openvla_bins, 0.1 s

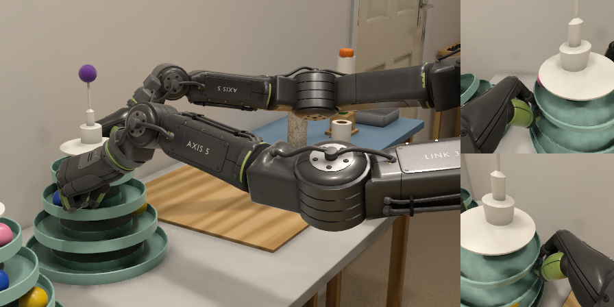R -242 42 1267, -13 99 -9, -99 -13 0, 0, tips 15 40 124, 17 51 126, 6 44 68, -10 41 61, -22 40 55. L -238 87 1127, -12 75 65, 99 9 9, 0, tips 15 -39 124, 17 -50 125, 6 -44 68, -10 -41 61, -21 -40 55. Base. Camera 543, 1 -95 -30

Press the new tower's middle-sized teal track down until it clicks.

128 127 128 128 128 128 0 128 134 125 129 121 124 128 128 128 128 128 128 128 128 128 128 127 128 128 128 128 0 128 129 128 128 128 128 128 128 128 128 128 128 128 128 128 128 128 128
